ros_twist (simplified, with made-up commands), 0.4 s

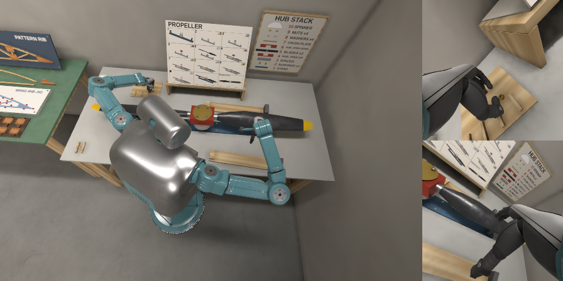R 450 -289 294, 0 0 -100, 97 26 0, 96, tips 15 -22 118, 21 115 118, 4 117 120. L 510 549 37, 0 0 -100, -92 -40 0, 13, tips 17 -27 106, 17 -67 108, 7 -44 74. Base. Camera -155 -367 1199, 42 23 -88, 55 -83 4

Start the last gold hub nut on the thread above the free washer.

right_twist: {linear: {x: 0.000, y: 0.000, z: 0.000}, angular: {x: 0.00, y: 0.00, z: 0.00}}
right_gripper: {position: 0.096}
right_thumb: {thumb_x: 0.000, thumb_y: 0.000, thumb_z: 0.000}
right_index: {index_x: 0.000, index_y: 0.000, index_z: 0.000}
right_middle: {middle_x: 0.000, middle_y: 0.000, middle_z: 0.000}
left_twist: {linear: {x: 0.002, y: 0.000, z: -0.073}, angular: {x: 0.00, y: -0.01, z: -0.13}}
left_gripper: {position: 0.013}
left_thumb: {thumb_x: 0.000, thumb_y: 0.000, thumb_z: 0.000}
left_index: {index_x: 0.000, index_y: 0.000, index_z: 0.000}
left_middle: {middle_x: 0.000, middle_y: 0.000, middle_z: 0.000}
cmd_vel: {linear: {x: 0.000, y: 0.000}, angular: {z: 0.000}}
